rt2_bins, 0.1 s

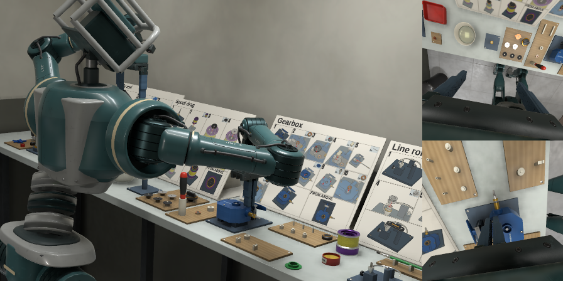R 454 -145 873, 1 0 -100, -100 -2 -1, 4. L 330 276 1131, 0 0 -100, 0 -100 0, 110. Base. Camera -811 -1435 1416, 64 74 -20, 76 -64 5

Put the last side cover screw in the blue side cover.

0 128 128 128 128 129 128 222 128 128 128 128 128 128 0 128 128 128
